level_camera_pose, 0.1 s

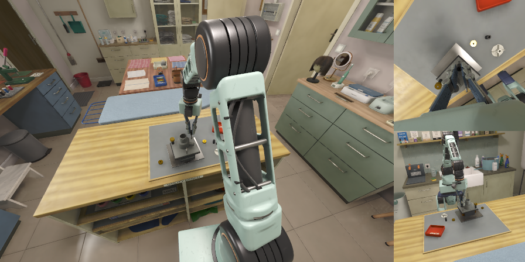R -29 508 536, -1 100 0, 98 1 -21, 13. Base. Camera 649, 0 69 72, 100 0 0
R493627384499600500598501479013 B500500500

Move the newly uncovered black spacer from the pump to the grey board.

R494623386499600500599501483009
